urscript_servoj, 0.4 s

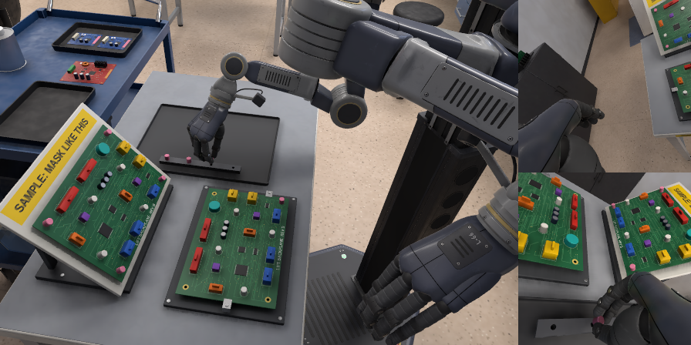R joints -55 8 78 101 23 -82 -56, 436 -217 48, 0 0 -100, 84 54 0, 4, tips 15 36 125, 24 56 125, 6 55 126, -10 41 61, -22 40 56. L joints -11 104 84 127 -72 -102 -114, 328 382 308, 0 0 -100, -100 0 0, 96, tips 15 12 123, 21 -106 124, 4 -106 125, -13 -107 122, -28 -104 102. Torso joints 708. Base. Camera 596 540 751, -26 -66 -70, -94 33 4
servoj([-0.9598, 0.1366, 1.3601, 1.7653, 0.3997, -1.4272, -0.9721]) # right
rq_move(244) # right
set_thumb([0.015, 0.036, 0.125]) # right
set_index([0.024, 0.056, 0.125]) # right
set_middle([0.006, 0.055, 0.126]) # right
set_ring([-0.010, 0.041, 0.061]) # right
set_little([-0.022, 0.040, 0.056]) # right
servoj([-0.1834, 1.8225, 1.4662, 2.2109, -1.2501, -1.7844, -1.9879]) # left
rq_move(0) # left
set_thumb([0.015, 0.012, 0.123]) # left
set_index([0.021, -0.106, 0.124]) # left
set_middle([0.004, -0.106, 0.125]) # left
set_ring([-0.013, -0.107, 0.122]) # left
set_little([-0.028, -0.104, 0.102]) # left
set_torso([0.708])
set_base([0.000, 0.000, 0.0000])

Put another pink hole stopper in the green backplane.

servoj([-1.0779, 0.2221, 1.3055, 1.8498, 0.2451, -1.4588, -0.8087]) # right
rq_move(254) # right
set_thumb([0.015, 0.043, 0.123]) # right
set_index([0.024, 0.054, 0.125]) # right
set_middle([0.006, 0.051, 0.124]) # right
set_little([-0.021, 0.039, 0.056]) # right
